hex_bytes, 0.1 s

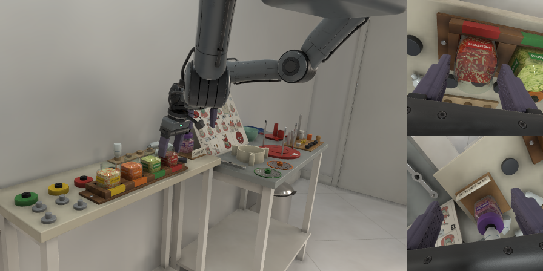R 10 258 1198, 0 100 0, -85 0 -53, 94. L -96 325 1042, -17 98 12, -57 0 -82, 66. Base. Camera 1220, 2 24 97, 100 -7 0

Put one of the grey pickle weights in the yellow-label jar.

8008008008008008000008008017CC8008008004CF800800800
